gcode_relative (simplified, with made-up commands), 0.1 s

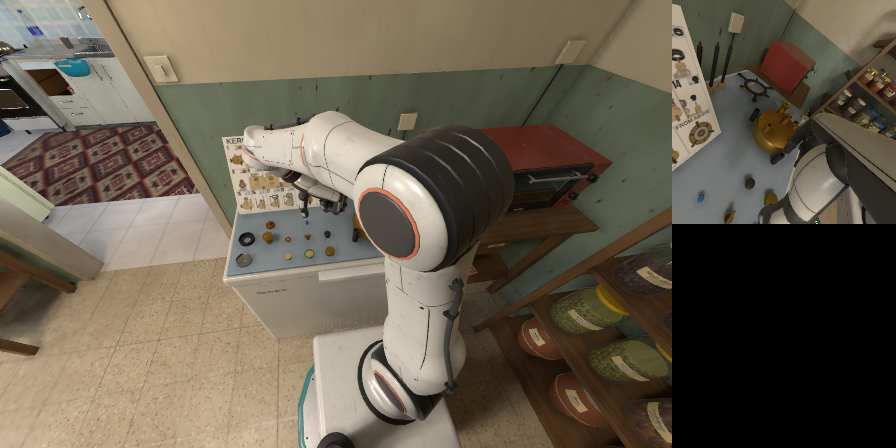R 522 109 179, 3 0 -100, 8 -100 1, 70, tips 21 1 177, 21 122 178, 9 62 106, -14 57 94, -30 55 84. Base. Head -8 50. Camera 18 146 708, 64 -9 -77, -14 -99 0

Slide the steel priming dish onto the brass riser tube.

G91 G1 X-2.9 Y13.9 Z-4.4 A-0.1 B-0.4 C3.9 S59.8
M100 (thumb) 0.7 -2.5 0.2
